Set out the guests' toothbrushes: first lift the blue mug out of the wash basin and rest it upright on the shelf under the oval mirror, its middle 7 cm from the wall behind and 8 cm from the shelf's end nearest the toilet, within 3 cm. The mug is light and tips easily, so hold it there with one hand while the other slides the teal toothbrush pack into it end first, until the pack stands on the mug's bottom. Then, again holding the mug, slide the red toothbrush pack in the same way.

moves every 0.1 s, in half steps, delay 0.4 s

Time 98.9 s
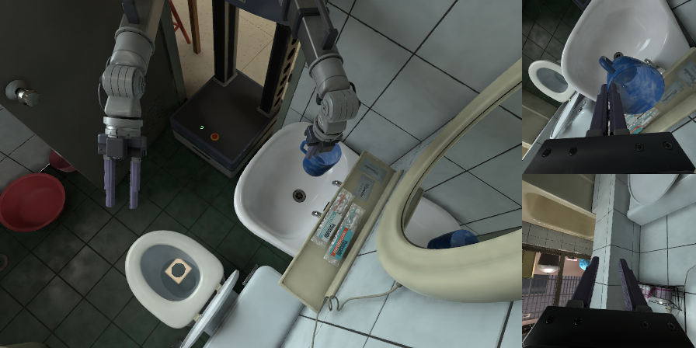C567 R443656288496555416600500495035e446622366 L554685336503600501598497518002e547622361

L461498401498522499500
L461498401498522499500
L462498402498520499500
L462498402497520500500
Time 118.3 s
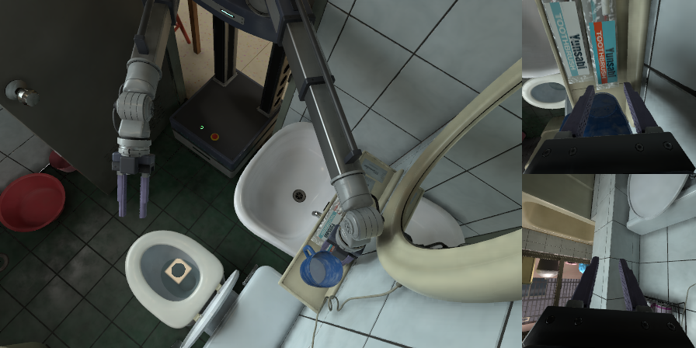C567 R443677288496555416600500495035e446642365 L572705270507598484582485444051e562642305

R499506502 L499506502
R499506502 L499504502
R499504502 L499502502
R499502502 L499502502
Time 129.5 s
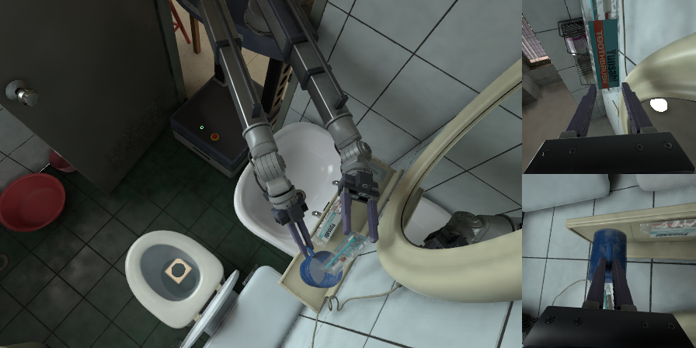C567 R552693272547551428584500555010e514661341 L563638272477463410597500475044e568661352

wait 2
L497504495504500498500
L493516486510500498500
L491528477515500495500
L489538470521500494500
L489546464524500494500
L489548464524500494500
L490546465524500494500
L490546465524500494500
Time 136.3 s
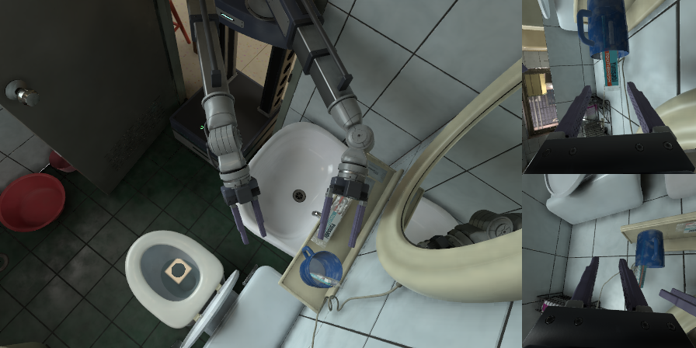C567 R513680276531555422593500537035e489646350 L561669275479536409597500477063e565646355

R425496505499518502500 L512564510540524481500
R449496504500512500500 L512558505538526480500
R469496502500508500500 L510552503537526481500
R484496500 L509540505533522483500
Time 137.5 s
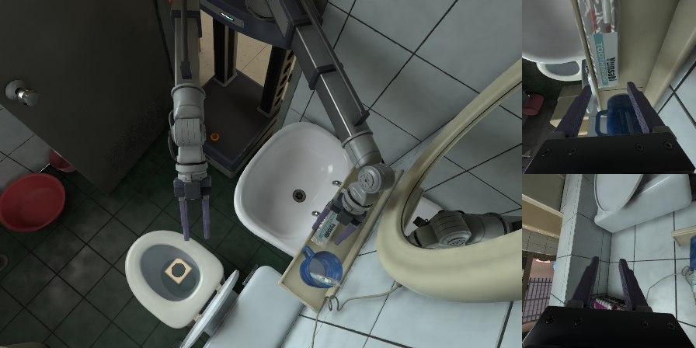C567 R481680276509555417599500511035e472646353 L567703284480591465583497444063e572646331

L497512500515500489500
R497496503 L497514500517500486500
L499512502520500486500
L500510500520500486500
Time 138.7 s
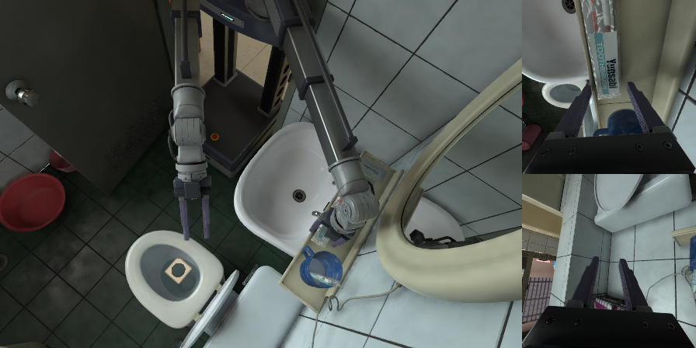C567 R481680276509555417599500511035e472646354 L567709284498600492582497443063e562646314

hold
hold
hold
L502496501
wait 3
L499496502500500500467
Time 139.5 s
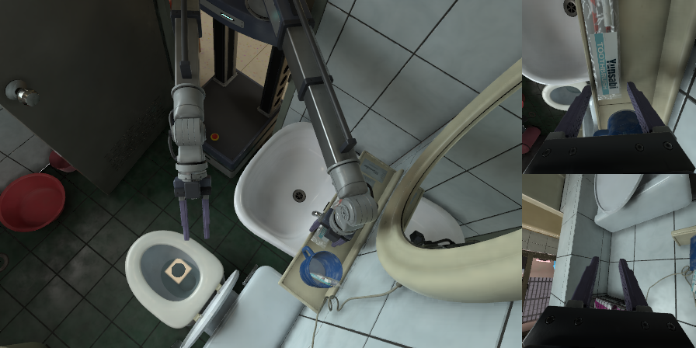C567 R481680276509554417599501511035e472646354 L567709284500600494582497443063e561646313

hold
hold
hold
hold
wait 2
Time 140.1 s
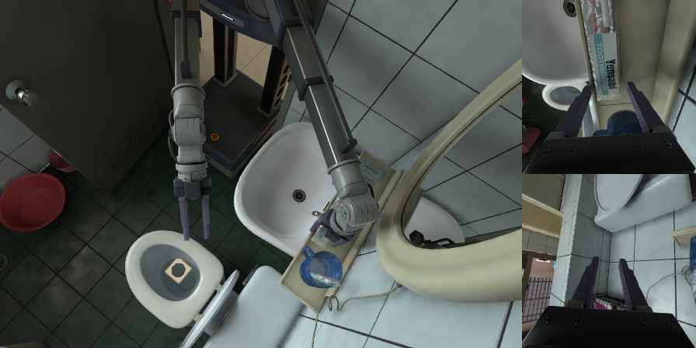C567 R481680276509554417599501511035e472646354 L568709284499600494582497443062e562646313

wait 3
R499492502 L499492502
R499482502e501486498 L499482502e500486500
R500472503e503476500 L499472502e500476500
R500472503e503474500 L499470502e500474500
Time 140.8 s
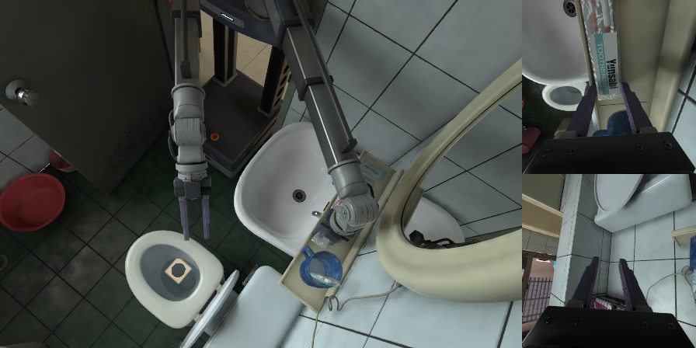C567 R481680276509554417599501511035e472646354 L568709284499600494582497443043e562646313

R499482502
hold
hold
hold
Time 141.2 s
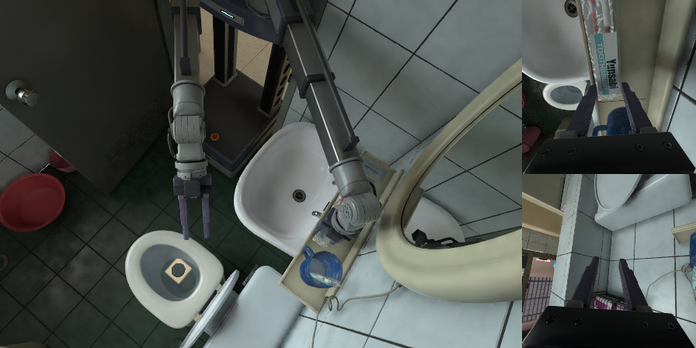C567 R481677276509554417599501511035e472643354 L568705284499600494582497443043e562643312

hold
L494494508498500496500
L488494514494500492500
L478492523489500485500
L467490532483500480500
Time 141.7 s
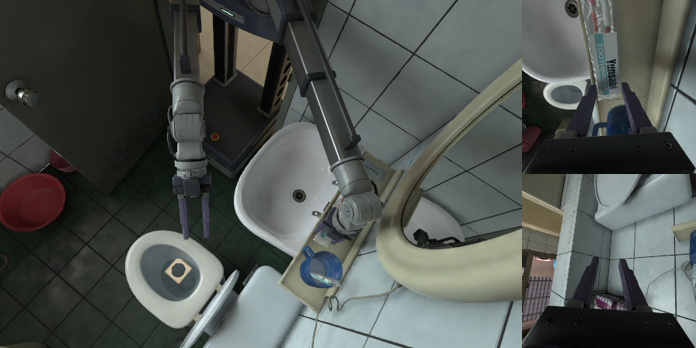C567 R481676276509554417599501511035e472642354 L568704284499600494582497443043e562642312

L459484539478500473500
L457478542477500472500
L458474540477500475500
L462474536476498482500
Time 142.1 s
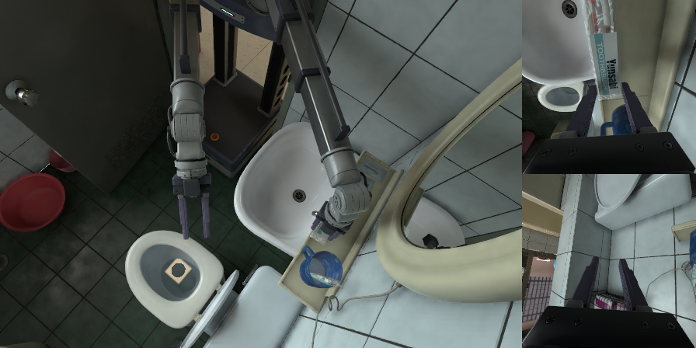C567 R481676276509555417599501511035e472641354 L564704287507599488582487444043e556641317

L469478527474492496500
L476484516472486511500
L482486506472482526500
L486486498470482538500
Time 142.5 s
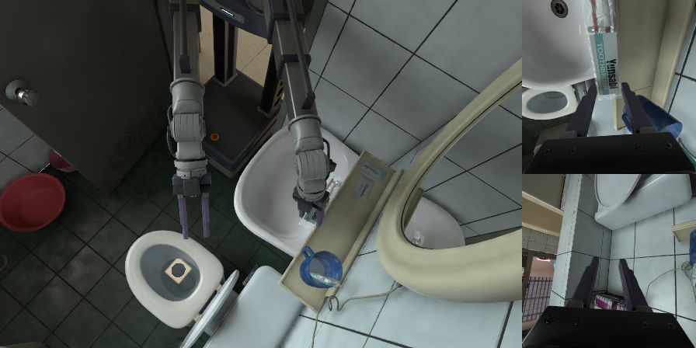C567 R481676276509555417599501511035e472641354 L556700295525593472577463448043e539641336

L488482495471480543500
L490474497471480543500
L488466495470480545500
L490458497471480543500
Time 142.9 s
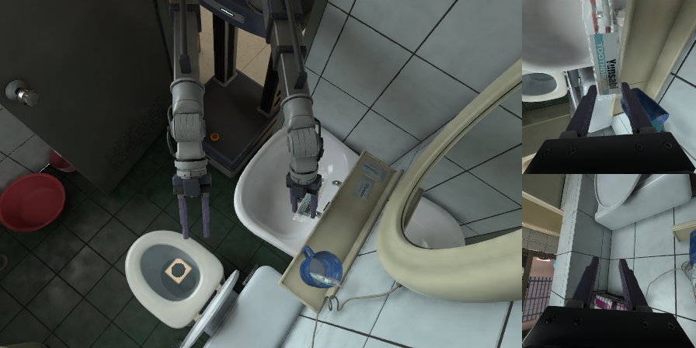C567 R481676276509555417599501511035e472641354 L551697298519588456586464465043e535641349

L488452495471480543500
L490446494469482542500
L492436494466484537500
L494428492463488531500
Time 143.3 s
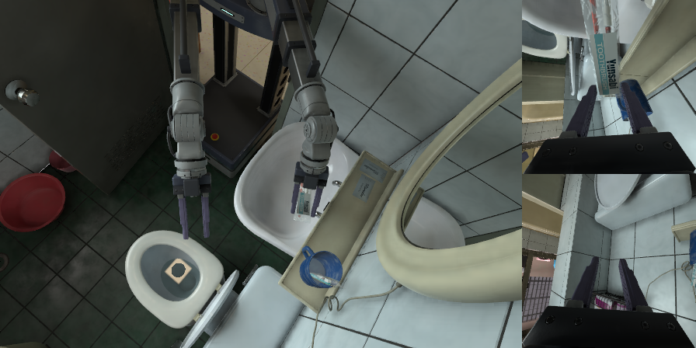C567 R481676276509555417599501511035e472641354 L549691296499580439598489484043e543641358

L498416490458494519500
R500498503 L503404487451500508500
R509498502500498500500 L507394485446502499500
R523498501500496500500 L511386483443504493500
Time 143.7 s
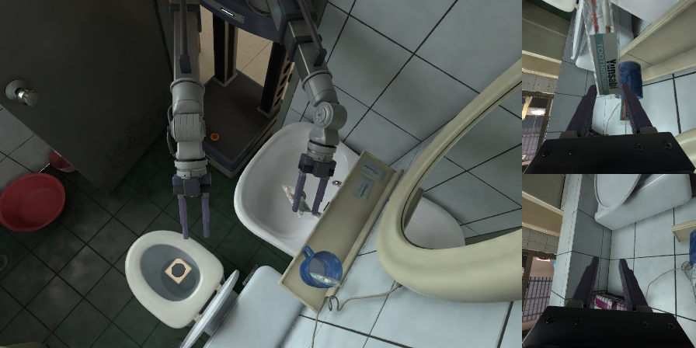C567 R481676276509555417599501511035e472641354 L547680295487561422599516496043e548641367

R544498501500490500500 L511382483442504490500
R562498501500486500500 L511380483442504490500
R582496502498482499500 L511382483444504492500
R595496502498480499500 L515386479447504491500
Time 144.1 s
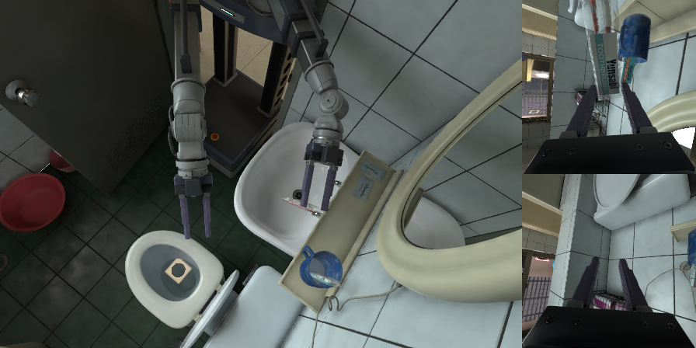C567 R482676276510555417599501512035e472641354 L548660292485530406598519490043e550641374

R600496503498480499500 L524402468453506494500
R603496506498478499500 L533420455461506496500
R604496510498478499500 L540444447473506498500
R603494512498478499500 L538466446483506499500
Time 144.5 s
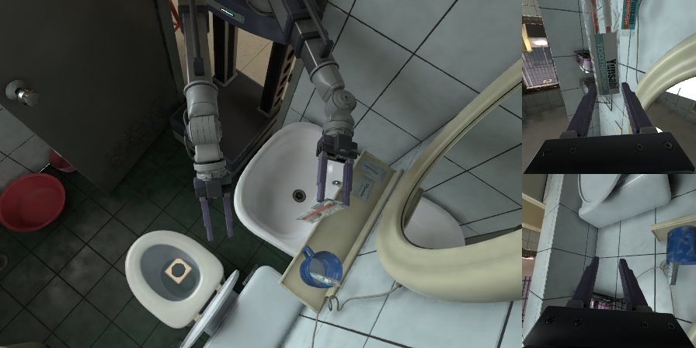C567 R497676276519554418597500523035e479641353 L551637288483493402598508482043e554641374

R599492513497478497500 L529480459491506498500
R596492516497478497500 L516488475494504500500
R588492517497482497500 L506492490
R572492514497486497500
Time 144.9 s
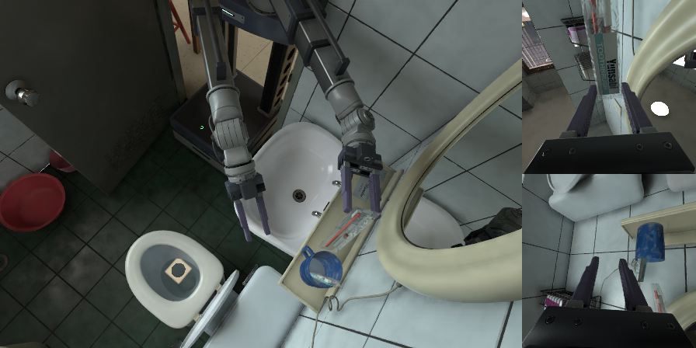C567 R520675277532554422593500538035e492641351 L559624278479471407597501477043e562641362

R549492510498488499500
R529494506498492499500
R512496502
R503496503
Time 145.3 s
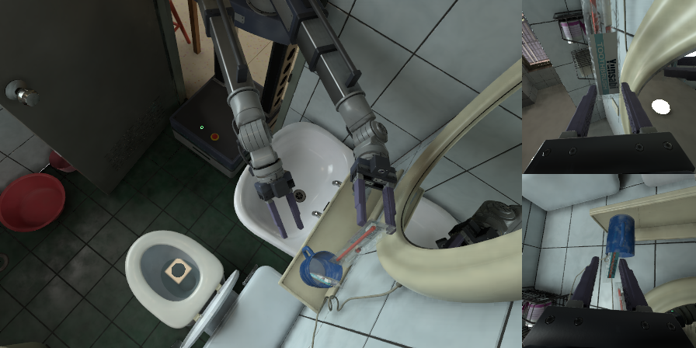C567 R540674280543552426586500551035e504641351 L563622273476468408597500475043e568641354

hold
hold
hold
R499506502e501510498 L499506502e503510500
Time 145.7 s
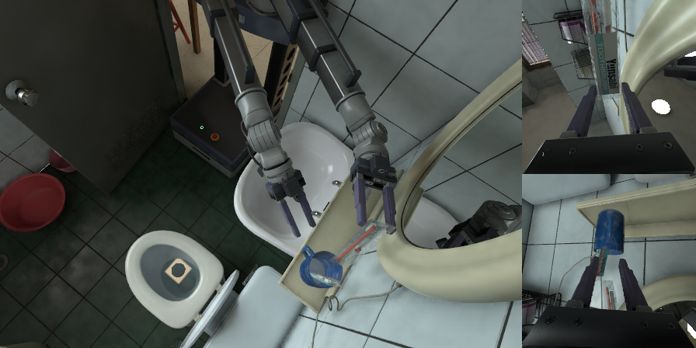C567 R546674281547552428584500554035e508641350 L563622273477468408597500475043e568641354

R499520502e501524498 L499520502e503524500
R499536502e503538497 L499536502e503538500
R497548500e502544494 L499548502e502544501
R497556500e504546493 L499554502e502546501
R499554502e502544494 L497552503e502544501
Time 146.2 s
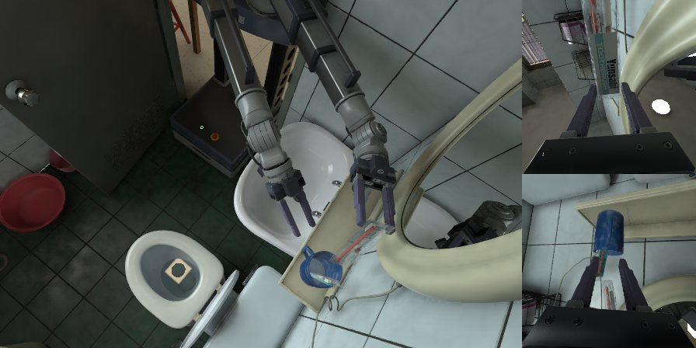C567 R546675282547551428584500554035e508642351 L563623273476468408597500475043e568642354

R499548502e503544497 L497548503497500500500e502544501
R499540502e500544500 L499540502e501544498
R499526502e497536503 L499524502e501536496
hold
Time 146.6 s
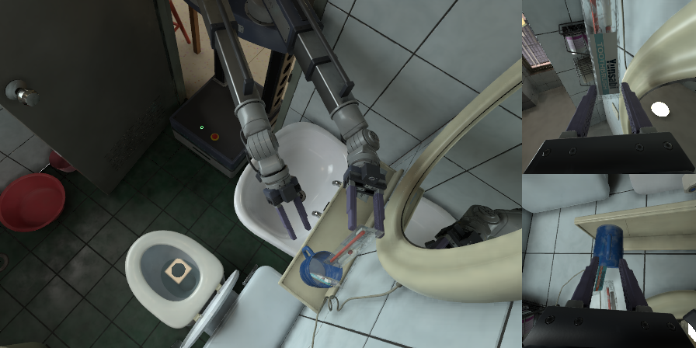C567 R545686281546553429584500554035e508651350 L563634273476470408597500475043e568651354

hold
hold
hold
hold
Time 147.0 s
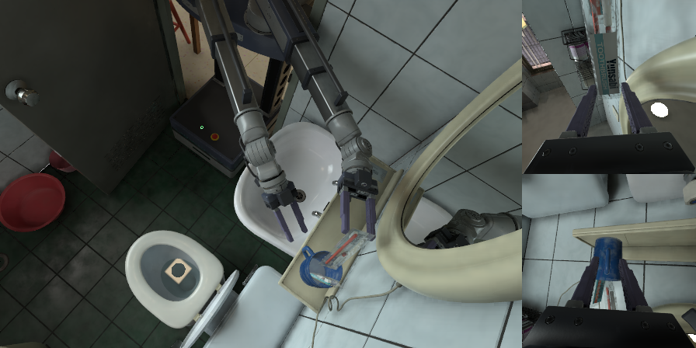C567 R546694281547551428584500555035e508660350 L563641273476468408597500475043e568660354

R505496491
R513496479
R520496467
R525496461
R520496467
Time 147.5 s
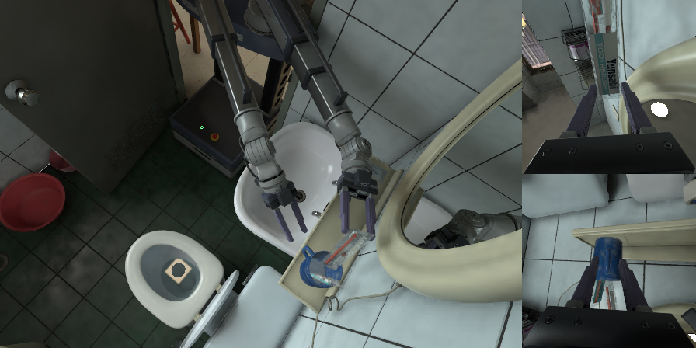C567 R546693281547551428584500555035e508661350 L563641273476468408597500475043e568661354

R513496479
R505494491
hold
hold
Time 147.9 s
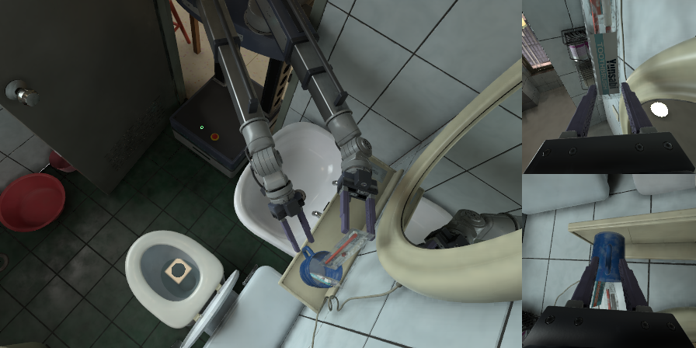C567 R550693274547551428584500554035e512661344 L563641273476468408597500475043e568661354

R499496502500498500465
hold
R497496500
hold
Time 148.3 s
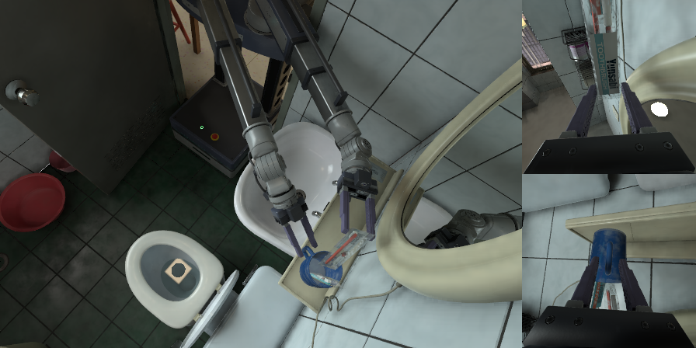C567 R552693272547551428584500554035e514661341 L563641273476468408597500475043e568661354

hold
hold
hold
hold
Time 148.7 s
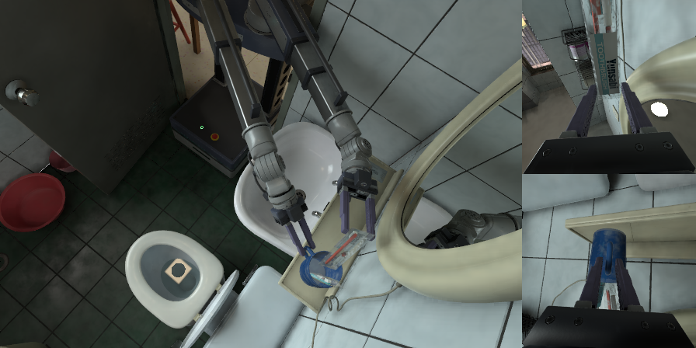C567 R552693272548551428583500555017e513661341 L563641273476468408597500475043e568661354

L495504493504500498500
L493516486510500498500
L493528478514502496500
L491538474520502496500
L491544474521500494500
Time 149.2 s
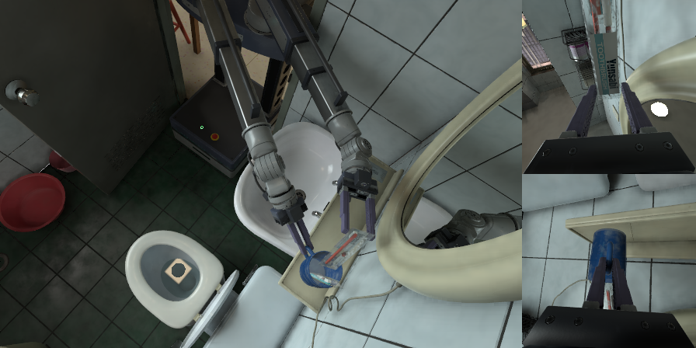C567 R552693272548551428583500555010e513661341 L563641273476468408597500475043e568661354

L491546479522500493500
L491542482521500494500
L493538484520500496500
L495530485517500496500
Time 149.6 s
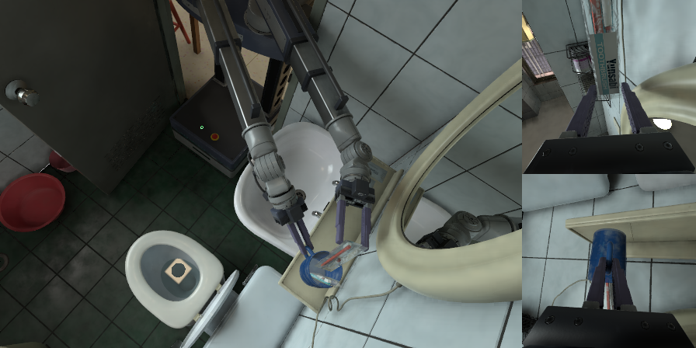C567 R552693272548551428583500555010e513661341 L562648268475480405597500474043e568661351

L495524485514500496500
L495520485511500496500
L495518485511500496500
L495518485510500498500
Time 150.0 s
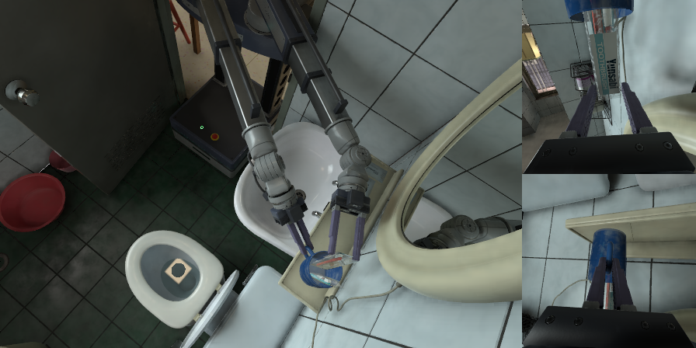C567 R552693272548551428583500555010e513661341 L560658264474494403597500474043e567661348

L493518486510500498500
L493514489508500497500
L495512490507500498500
L497510492507500498500
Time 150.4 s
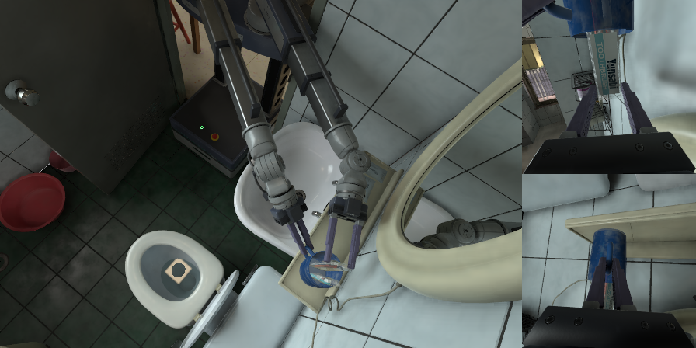C567 R552693272548551428583500555010e513661341 L560663260474503403597500474043e567661345

L497508495507500498500
L497504497
L497502497
L497498500
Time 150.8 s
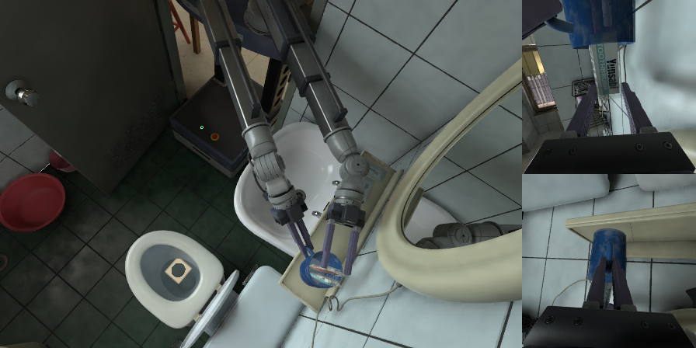C567 R552693272548551428583500555010e513661341 L559667257475509404597500474043e566661342

hold
hold
hold
hold
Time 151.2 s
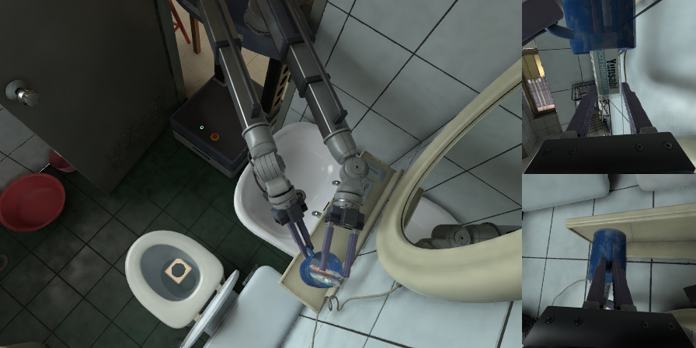C567 R552693272547551428583500555010e513661341 L558668256475511404597500474043e566661340

hold
hold
L499496502500500500517
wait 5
R499496502500500500540
R499496502500500500540 L499496507
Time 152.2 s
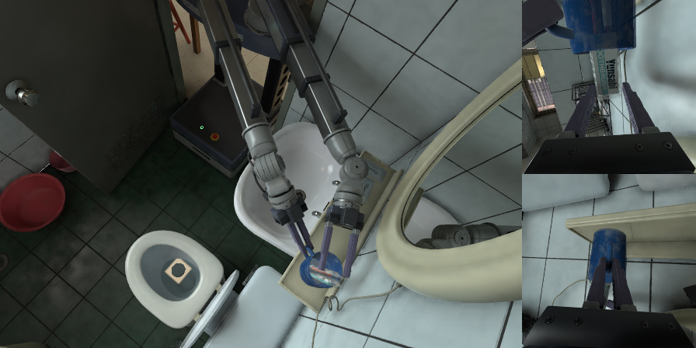C567 R552693272548551428583500555010e513661341 L558668256475511404597500475051e566661340

R499496502500500500540 L500496518500498500500
R499496502500500500540 L503496534500496500500
R499496502500500500540 L504496548500496500520
R496496505500500500540 L503496558500494500500
R495496509500500500540 L503496561500494500500
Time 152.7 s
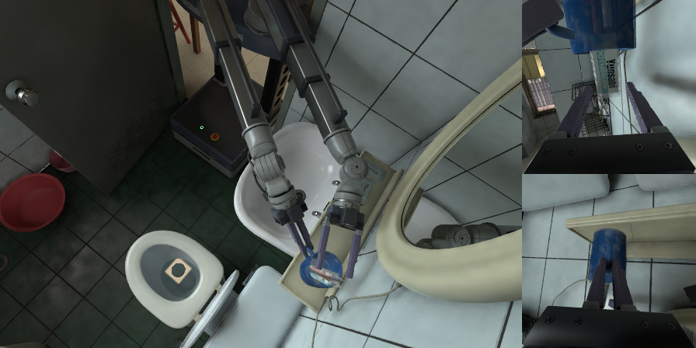C567 R552693272548551428583500555013e513661341 L558668257475511404597500474060e566661341

R484496525500498500500 L505496562500494500500
R470496545500496500500 L505496562500494500500
R458496561500494500500 L505496559500494500500
R455496572500494500500 L503496555500494500500
